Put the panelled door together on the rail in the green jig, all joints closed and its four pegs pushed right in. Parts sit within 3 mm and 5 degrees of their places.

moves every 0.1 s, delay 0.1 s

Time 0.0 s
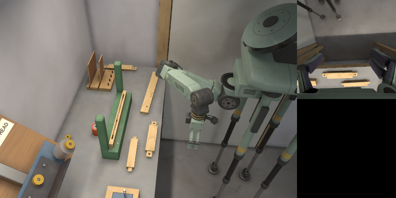C546 R556736419500600500483500401120e528705499

hold
R500497500
R500490500e500490500
R500482500e500482500
R500479500e500479500
R500482500e500481500
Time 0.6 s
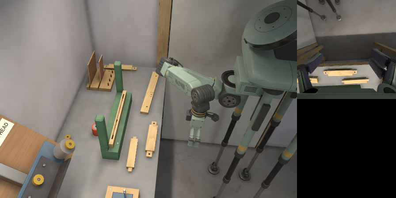C546 R556730419500600500483500401120e528701499

R500487500e500485500
hold
hold
hold
hold
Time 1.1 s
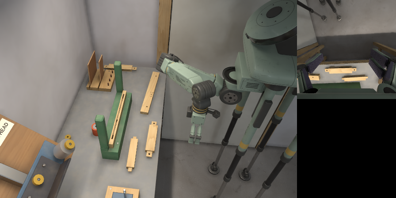C546 R556726419500600500483500401120e528695499

hold
B500502500
B499505500
B499509499
B499513499
B498517499
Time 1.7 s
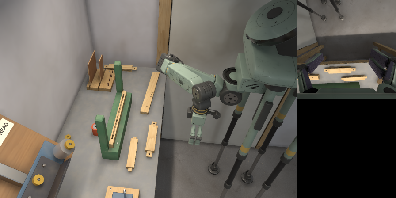C546 R556726417500600500483500402120e528695496

B498521499
B497525498
B497528498
B497530498
B497533498
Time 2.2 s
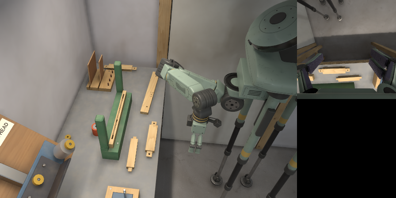C546 R555726404500600500482500402120e527695483

B496536498
B496538497
B496541497
B495542497
B495543497
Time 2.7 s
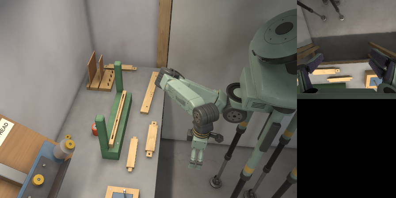C546 R553726387500600500481500402120e526695468

B495543497
B495545497
B496544498
B496544498
B495544497
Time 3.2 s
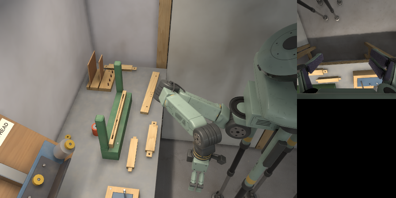C546 R551726364500600500480500402120e525695445

B495543497
B496540497
B496538497
B496537497
B496534498
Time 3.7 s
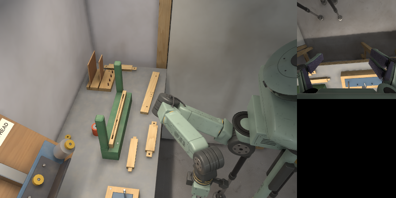C546 R548726343500600500479500402120e523695424

B497531498
B497528498
B498525498
B498522499
B498518499
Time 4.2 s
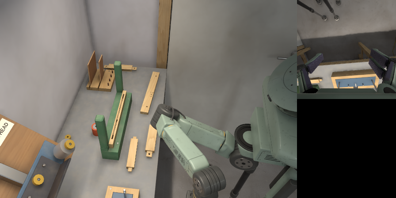C546 R546726326500600500478500402120e521695407

B498514499
B499510500
B499506500
hold
hold
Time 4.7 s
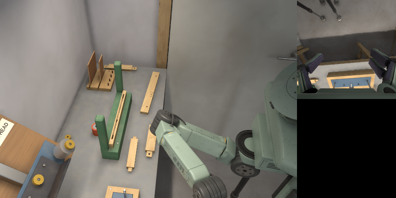C546 R545726320500600500478500402120e521695402

hold
hold
hold
hold
R496501505500503500460e505493510
R490503510500506500460e511487521
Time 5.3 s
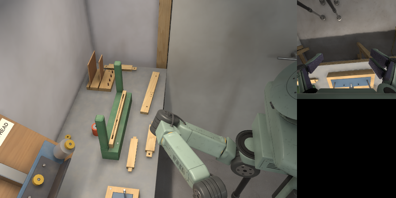C546 R545726321500600500478500402120e521695402

R484506521500511499460e512494531
R479508530500515499460
R475510537500517499460
R473511541501518499460e521504546
R473511544501519500463e529496548
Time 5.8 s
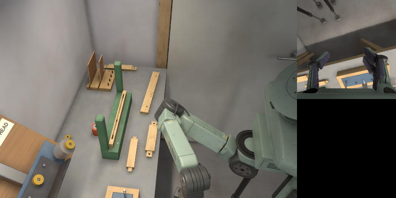C546 R536729333501600500458500409089e527695419

R473510545501518500500e529500544
R473510545501518500500
R472511546501519500500
R474511546501518500500e530502532
R474511545501518500500e534493529
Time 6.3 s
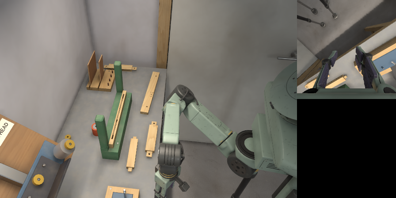C546 R521735357502600500429502430052e541698442

R474511545501518501500e530497524
R474511545501518501500e524505521
R474511546501519501500
R474511545500519501500
R475511545500518501500
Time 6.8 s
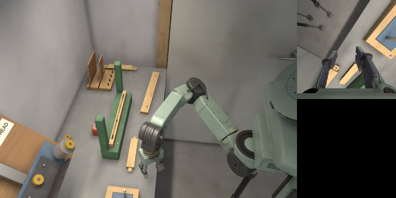C546 R507742382502600500409502458052e556698455

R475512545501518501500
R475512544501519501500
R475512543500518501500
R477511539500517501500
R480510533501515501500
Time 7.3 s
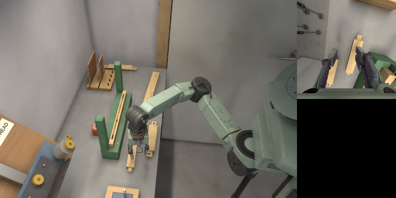C546 R493748407501600499400501491052e564703461

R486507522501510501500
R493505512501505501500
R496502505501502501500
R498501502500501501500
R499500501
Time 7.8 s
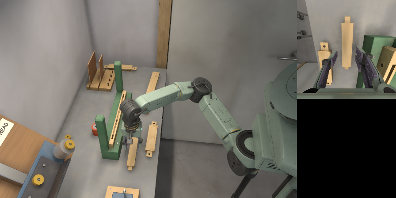C546 R487752418500600500400500508052e564704462

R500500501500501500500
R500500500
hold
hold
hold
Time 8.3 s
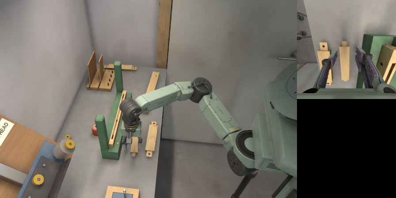C546 R487752418500600500400500509052e565704462

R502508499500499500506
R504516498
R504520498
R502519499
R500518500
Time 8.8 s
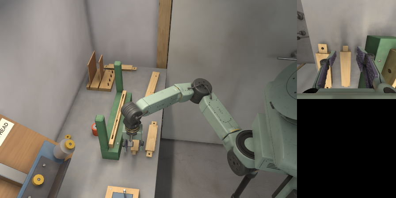C546 R488757417500600500400500508058e565707463

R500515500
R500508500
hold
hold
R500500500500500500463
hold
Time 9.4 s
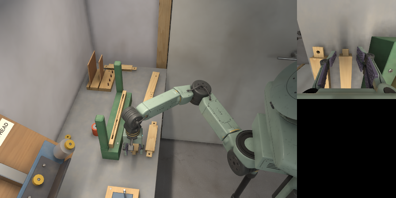C546 R488763417500600500400500508058e565710463

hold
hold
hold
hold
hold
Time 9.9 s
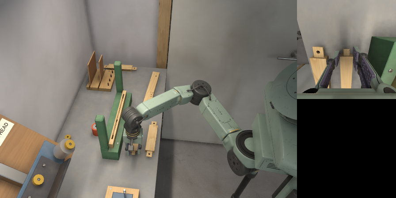C546 R488763417500600500400500508036e565710463

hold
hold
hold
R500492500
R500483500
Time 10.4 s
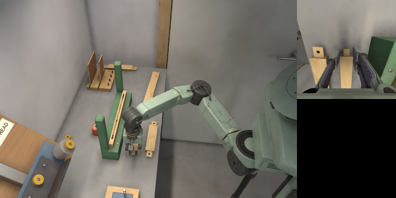C546 R488763417500600500400500508035e565710463

R500477500
R500478500500500501500
R500484500500501502500
R500492501499502503500
R500495502497504506500
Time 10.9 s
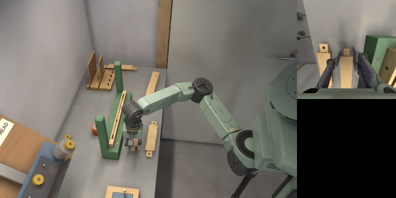C546 R488753417498600499400498509035e567705463

R499496503495506510500
R499494503494508512500
R499494503493509513500
R499493504492510514500
R499493505492510514500
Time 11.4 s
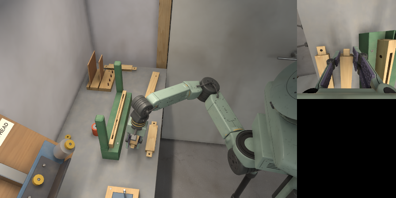C546 R488751419480598492404482522035e577709468

R499492505492509513500
R498492504491509513500
R498491505490510513500
R498490506490510513500
R498489506490510512500
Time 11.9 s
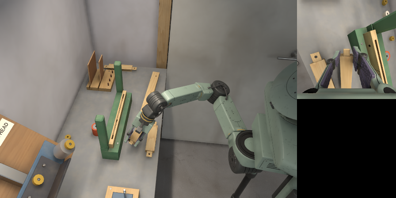C546 R487747421454587482417465543035e592719472

R497489507490510512500
R497489507490510512500
R497488507490510512500
R496487508489510511500
R495487509488510511500
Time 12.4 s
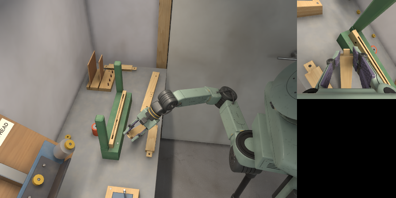C546 R485740425432571479436458564035e603730473

R495487509488511512500
R495486510488511512500
R494484511488511511500
R493483512489511511500
R492482513490511511500
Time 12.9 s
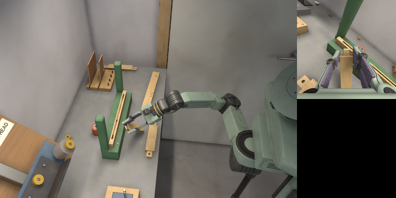C546 R483732430416551481459463583035e610741472

R491481514489511511500
R490481515489511511500
R489481516490511512500
R489482516490511512500
R488484516489511512500
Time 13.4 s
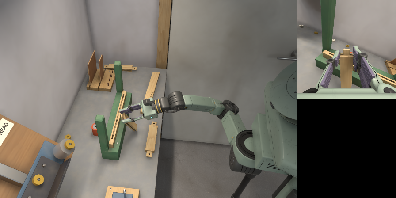C546 R477721439404527493486476596035e608753469

R487487516489510512500
R487491515490509512500
R488497512491509512500
R490502508492507511500
R494503504494505508500
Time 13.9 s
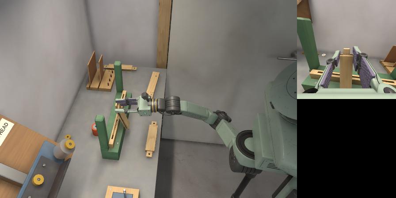C546 R471716446400508506505492600035e601766464

R497502502497503505500
R498501501498501503500
hold
R499501500
hold
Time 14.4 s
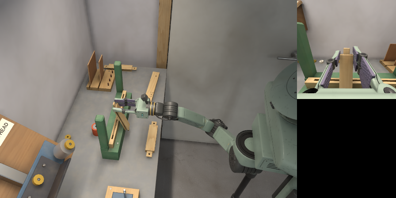C546 R469717448401500510510500599035e598774459

hold
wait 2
R501494500
R503487500
R504482500
R503481499
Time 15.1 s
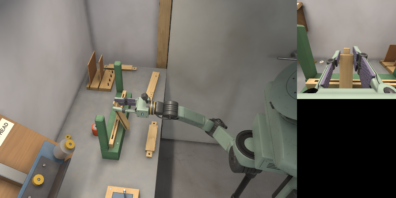C546 R470715448401500510510500599035e598773460

R501475500
R500470500500501501500e492476512
R500468500500500502500
R500471500500500503500
R499479500500500505500
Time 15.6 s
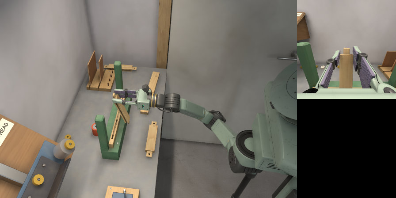C546 R471701447401499511511500599035e594762465

R500488500501500508500
R501495501502500510500
R501500500502500510500
R500502500501500511500
R500503500501500511500
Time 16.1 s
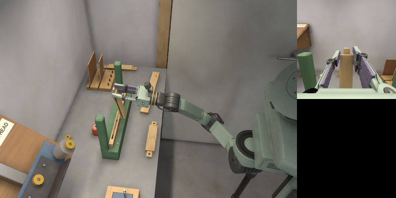C546 R471695448402485510511499599035e592767462

R500503500501500511500
R501502500501500510500
R501502500501500508500e495522482
R500501500501500505500e494517485
hold
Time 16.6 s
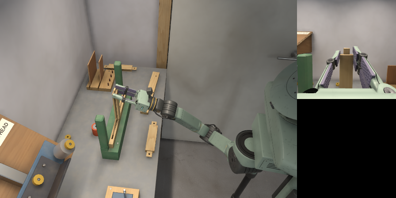C546 R471696448406466510511499599035e590783451

R500500500500500501500e495507493
Re494508492
R500500500500500501500
R500500500
hold
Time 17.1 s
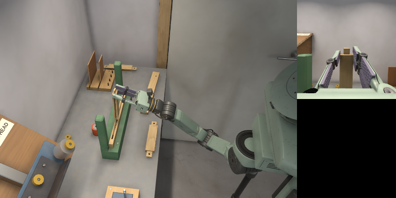C546 R471696448407464509510499599035e588785449

hold
hold
R498504500500500498500
R496507500501500497500
R496508500
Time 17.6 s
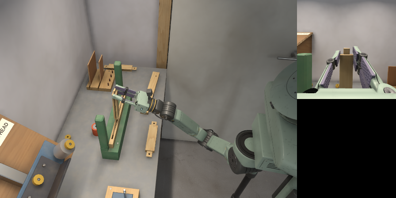C546 R470698448406466509511498599035e588785449

R498506500500500499500
R499506500
R500505500
hold
R500502500
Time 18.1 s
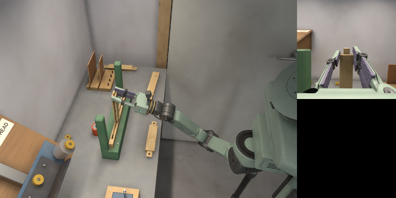C546 R470700448406467509511498599035e589787448

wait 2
R499504500
R499505500
R499505500
R498505501499500498500
R498505501
